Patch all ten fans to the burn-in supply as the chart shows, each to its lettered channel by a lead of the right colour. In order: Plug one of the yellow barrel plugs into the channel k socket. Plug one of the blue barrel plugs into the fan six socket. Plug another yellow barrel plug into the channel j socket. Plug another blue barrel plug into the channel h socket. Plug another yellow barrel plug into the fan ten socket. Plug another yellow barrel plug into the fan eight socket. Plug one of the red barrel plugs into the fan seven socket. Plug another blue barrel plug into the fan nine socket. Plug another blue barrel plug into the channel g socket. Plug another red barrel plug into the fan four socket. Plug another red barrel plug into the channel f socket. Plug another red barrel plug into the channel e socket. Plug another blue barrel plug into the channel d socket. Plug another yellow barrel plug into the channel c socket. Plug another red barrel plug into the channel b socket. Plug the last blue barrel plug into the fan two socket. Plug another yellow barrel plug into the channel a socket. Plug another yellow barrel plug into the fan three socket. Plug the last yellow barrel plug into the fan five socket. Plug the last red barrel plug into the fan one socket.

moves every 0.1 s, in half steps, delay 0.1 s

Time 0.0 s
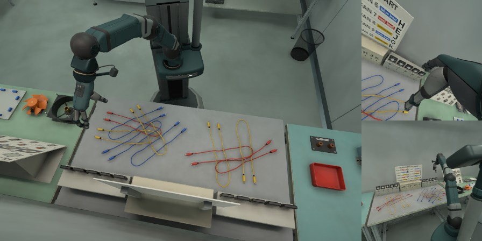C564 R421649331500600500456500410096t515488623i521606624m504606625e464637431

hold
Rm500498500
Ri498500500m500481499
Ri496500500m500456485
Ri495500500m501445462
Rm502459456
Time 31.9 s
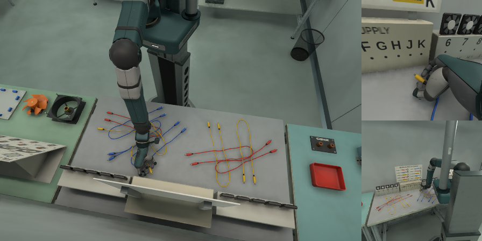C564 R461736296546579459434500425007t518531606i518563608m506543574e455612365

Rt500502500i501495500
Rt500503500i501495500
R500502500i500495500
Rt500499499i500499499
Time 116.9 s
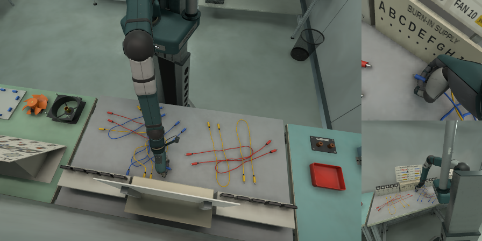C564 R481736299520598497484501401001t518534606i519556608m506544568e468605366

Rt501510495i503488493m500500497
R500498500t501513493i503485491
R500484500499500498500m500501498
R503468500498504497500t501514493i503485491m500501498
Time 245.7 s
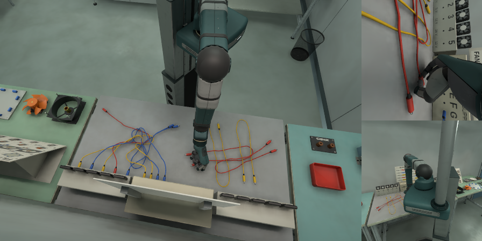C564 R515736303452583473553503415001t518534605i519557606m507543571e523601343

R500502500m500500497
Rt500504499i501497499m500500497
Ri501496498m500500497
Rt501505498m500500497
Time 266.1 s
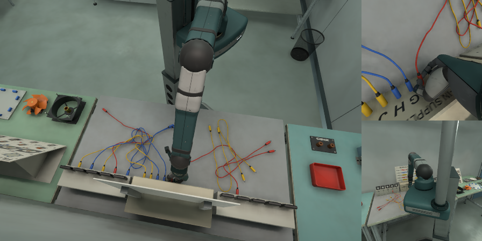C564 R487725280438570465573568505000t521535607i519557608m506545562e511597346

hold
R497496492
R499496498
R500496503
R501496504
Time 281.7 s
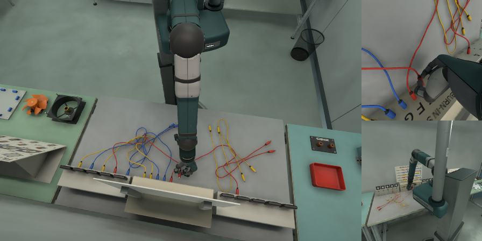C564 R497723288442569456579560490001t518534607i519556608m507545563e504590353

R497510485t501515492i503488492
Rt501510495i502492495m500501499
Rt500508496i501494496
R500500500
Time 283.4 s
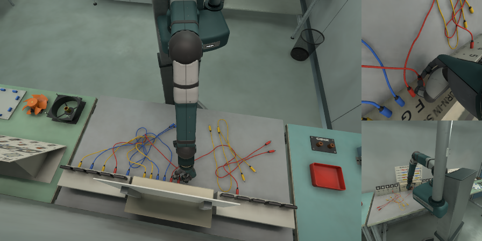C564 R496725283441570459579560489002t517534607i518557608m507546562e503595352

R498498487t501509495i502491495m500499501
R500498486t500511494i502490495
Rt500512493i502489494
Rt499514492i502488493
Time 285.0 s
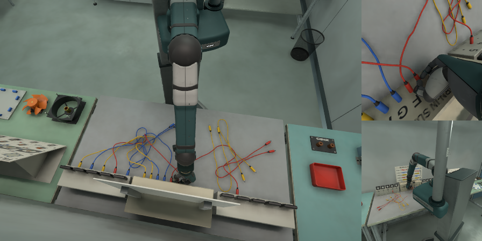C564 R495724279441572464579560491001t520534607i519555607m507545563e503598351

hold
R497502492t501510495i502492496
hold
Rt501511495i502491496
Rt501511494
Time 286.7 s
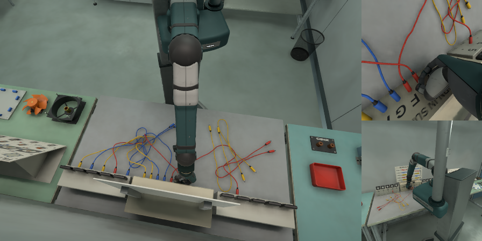C564 R496723278441572464579560491000t518541605i520550606m506545563e503598351

Rt499490501i497512502m500498508
R500502503t500491503i498509502m500500503
Rt500495501m500500502
Rm500500502
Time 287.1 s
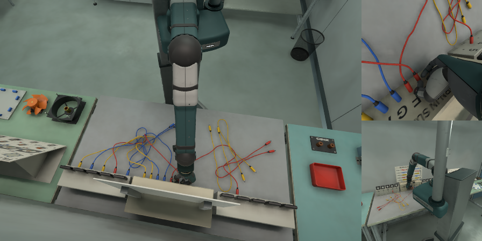C564 R495724279441572464579560491007t518531606i518563608m506543572e503598351

Rm500500502
Rt500501500m500500502
Rt500501500
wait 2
R500502503494496502500
R497506507488490504500
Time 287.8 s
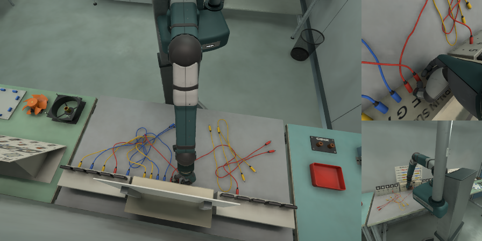C564 R496724279441572464579560491008t518531606i518564608m506543574e503598351

R497508510485488506500
R495506511483488504500
R496504508488492504500
R498502504492494503500
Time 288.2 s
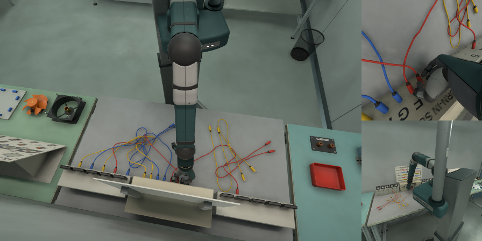C564 R495725280442565451578562490008t518531606i518564608m506543574e503596352

hold
hold
R500500500
Rt500504500i501495500
hold
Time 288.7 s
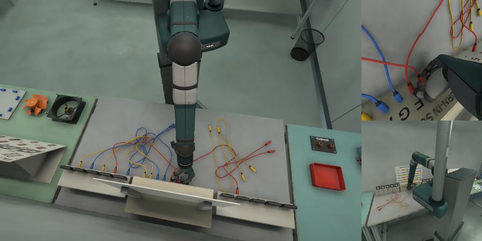C564 R495725281442563448577563490008t518531606i518564608m506543574e503596352

Rt500504500i501495500
Rt500498500i500495500
Ri500495500
Ri500495500
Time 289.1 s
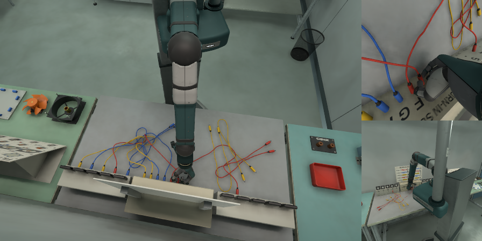C564 R495725281442563448577563490003t518532607i518557608m506544574e503596352

Rt500502499i500498498
Rt501508496i502494495m500500498
Rt501514494i502489492m500500497
Rt502514493i503487492m500500497
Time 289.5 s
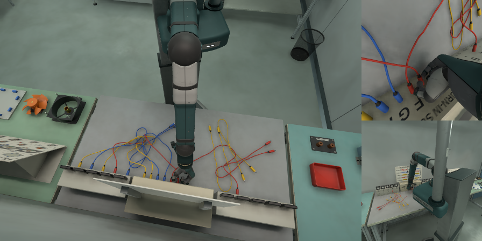C564 R495725280442563448577563490002t518533606i519555608m507544574e503596352

Rt501514493i501485491m500500497
Rm500500497
Rm500500497
Rt502513493i502487492m500500497
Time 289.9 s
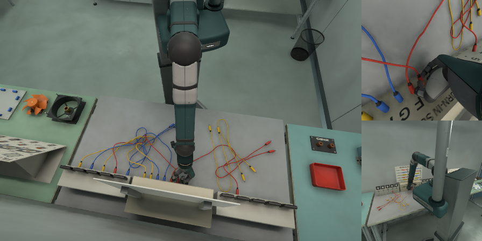C564 R495725281442563448577563490001t518534607i520555608m507544569e503596352

Rt501510494i501489493m500500497
Rm500500497
R501502504m500500497
R502504516t501512493i498489493m500500497
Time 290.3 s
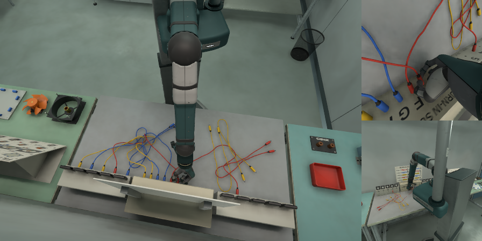C564 R495725280442563448577563490000t519533607i524554608m507544566e503596352

R505504524t501514492i497489492m500501498
R506502523500498500500t502515491i499487491
R504500512m500501499
Rt502513493i503487492
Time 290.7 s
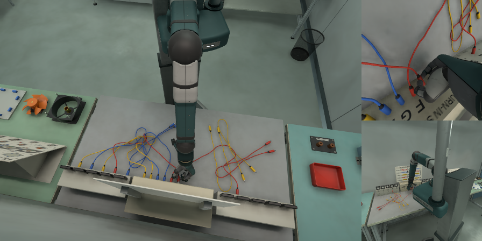C564 R496725284443563448577563491001t518534607i519555608m507545563e503594352

R498500501t501508495i502491495
Rt501506496i501493496
hold
Ri501493496
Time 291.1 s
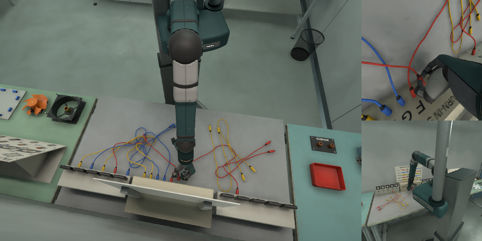C564 R495725285443563447577563491001t518534607i519555609m507545562e503594352

hold
hold
hold
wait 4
R500500500506504498500
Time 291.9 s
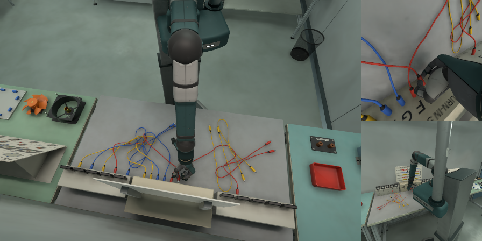C564 R495725285443563448577563491001t518534606i519555609m507545562e503594352

R502498499514510495500
R502496496517516493500
R502496496521518492500
R502498499521516495500
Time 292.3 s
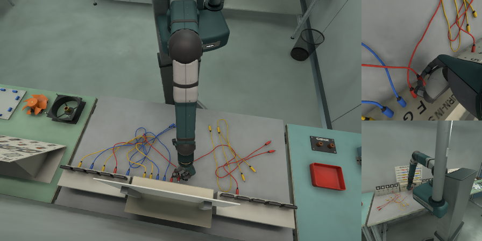C564 R496725285441570459579561490001t518534606i519555608m507545562e503595352

R502498499517512496500
R502498499510510497500
R500498497506506498500
R502500499504504499500
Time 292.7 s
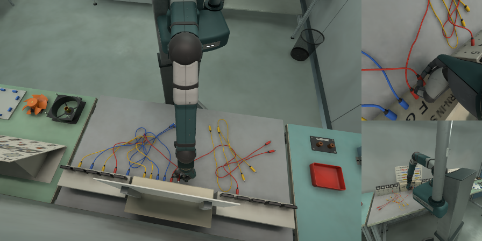C564 R496725285440575472580559490001t518534606i519555609m507545562e503597351

R500500500i502492495
R500500500500500500500t500507496
hold
Ri501491495
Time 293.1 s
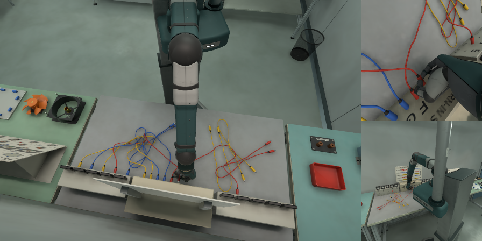C564 R496725285440576474580559490001t518534606i519555608m507545562e503597351

Rt501508496
Ri501491494
hold
hold
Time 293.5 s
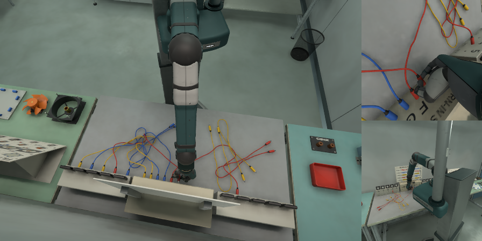C564 R496725285440576474580559490001t518534606i519555609m507545562e503597351

R499500496499506498500
R497500492496510498500
R497500492495512496500
R497500492496510498500
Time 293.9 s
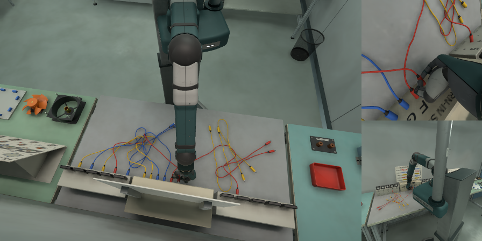C564 R496725284440576475580558486001t518534606i519555608m507545562e503597351

R497500490499506498500
R499500488
R499500488
R498498487t501509495i502490494
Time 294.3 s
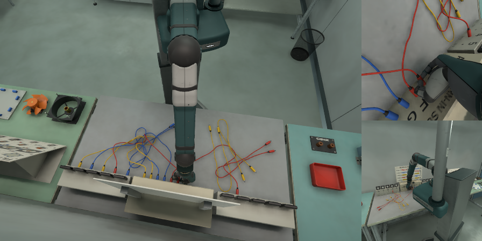C564 R495725282440577477580557481001t518534606i519555608m507545562e503599351

R498496487t501510495i502488493
R498496487t501512494i503487492
R497496490t500513493i502486491
R499498491t500514492i501486490
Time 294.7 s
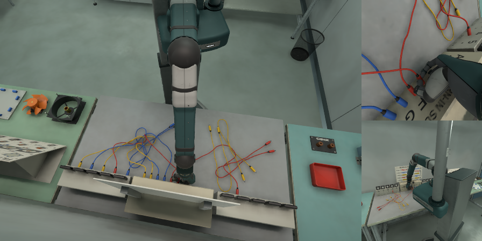C564 R495725281440577477580557482001t519534606i520555609m507545562e503600351

hold
hold
hold
R499496491494496502500
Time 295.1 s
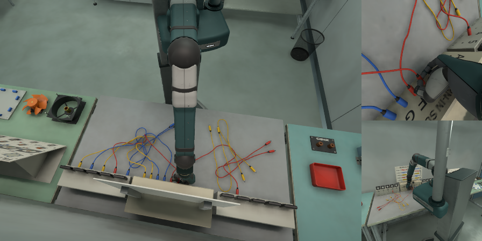C564 R495725281440577477580557482001t519534606i519555609m507545562e503600351

R497496490491490504500
R497494490491488504500
R498494487492490503500
R498494484494494502500
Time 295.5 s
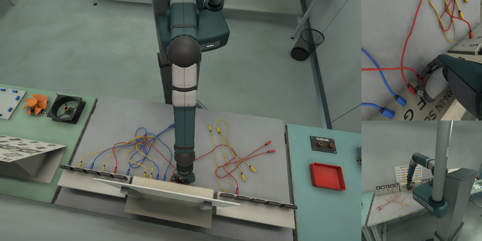C564 R495725280440574469580558485001t519534606i519555609m507545562e503599351

R498494480
R497494478
R499492478
hold
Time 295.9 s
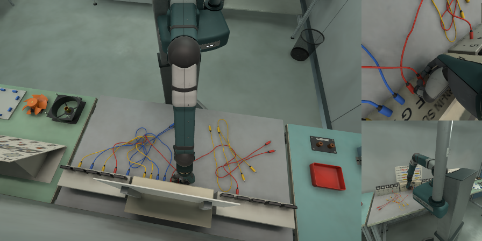C564 R495725279440573468580558485001t520534606i519555609m507545562e503599351

hold
hold
R499494488
R501494494
R503494500
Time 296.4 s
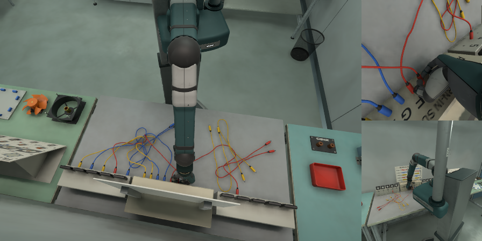C564 R495725279440573467580558485001t520534606i519555609m506545562e503599351

R503494505
hold
Rt500511495i502488492
Rt501504498i501496497
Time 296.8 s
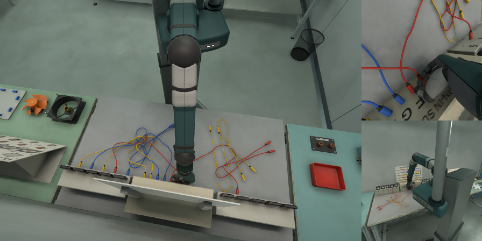C564 R495725279440573467580558484001t519534606i519555609m507545562e503598351

Rt501499500i500501500
Rt500497500i499503500
Rt500495500i499505499
Rt499494500i499509499m500499505
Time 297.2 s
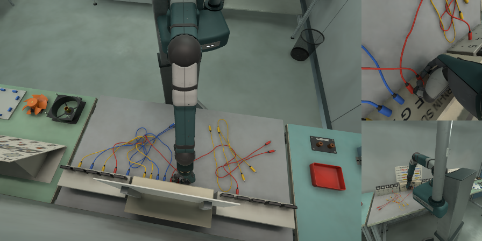C564 R495724280440573467580558484005t519531606i519558609m507545562e503598351

R497500502t499497500i499506499m500499506
Rt499501500m500500507
Ri499500500m500500506
Ri500499500m500500505
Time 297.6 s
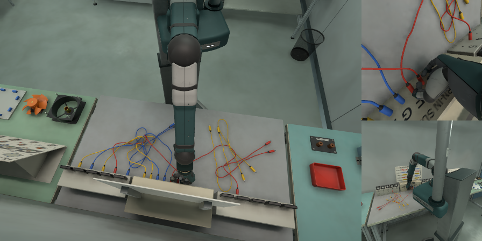C564 R495724280440573467580558484010t518529606i518564608m507544570e503597351

Rm500499504
Rm500500502
hold
R501498502
R507492507500498500500
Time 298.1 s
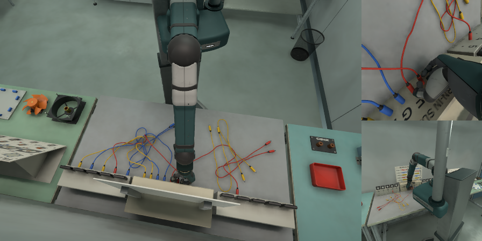C564 R495724280440573467580558484008t518530606i518564608m507544574e503597351

R516482516t499494500i499506500
R520472525500496500500t497482504i497517503
R519466533t497483511i497524515
R513464550498508497500t498481516i498517515
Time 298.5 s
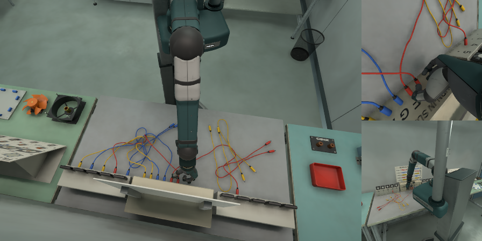C564 R498720284441573466580558486025t516519609i516575611m507544574e504592352

R504466568494520492500i500507509
R493476588491538484500t500493506i501502503
R486490601487556478500
R481504609485564472500
